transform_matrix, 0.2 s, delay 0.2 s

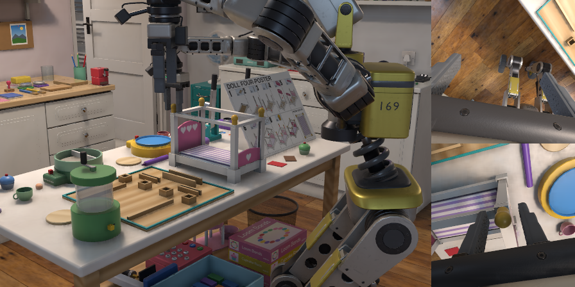R 541 -372 205, -1 -1 -100, 84 -55 0, 42. L 427 283 400, 0 0 -100, 0 -100 0, 110. Base. Camera 199 1369 580, 11 -96 -27, -99 -11 0
right matrix: 0.546 0.837 -0.008 0.541 0.837 -0.546 -0.011 -0.372 -0.013 -0.001 -1.000 0.205; gripper: 0.042
left matrix: 1.000 0.000 0.000 0.427 0.000 -1.000 -0.001 0.283 0.000 0.001 -1.000 0.400; gripper: 0.110
base: 0.000 0.000 0.000

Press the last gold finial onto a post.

right matrix: 0.547 0.837 -0.004 0.537 0.837 -0.547 -0.007 -0.370 -0.008 0.000 -1.000 0.231
